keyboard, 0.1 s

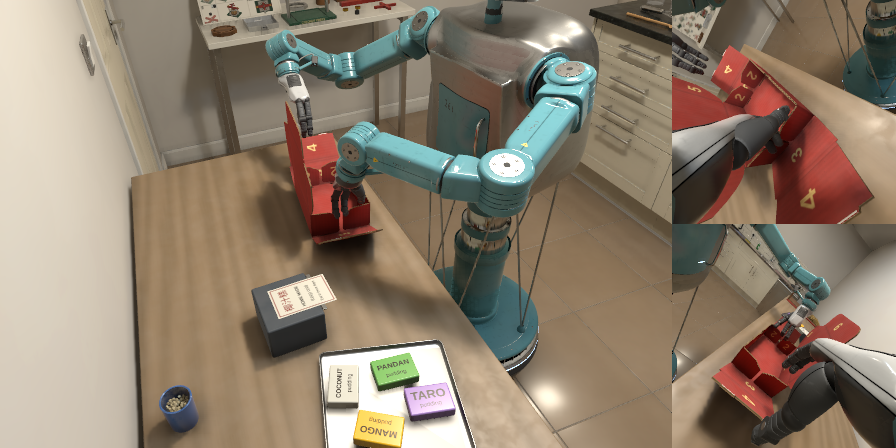R -123 631 1229, 4 99 -16, 25 -17 -95, 89, tips 16 -6 124, 21 97 125, 4 99 125. L -18 705 892, -11 93 -36, 29 -32 -90, 0, tips 64 -96 80, 23 -80 105, 4 -84 111. Base. Camera 769, -4 62 78, 100 6 0

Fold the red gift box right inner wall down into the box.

R> a2 f2 w5 x23 thumb 0 2 0 index 0 -4 0 middle 0 -4 0
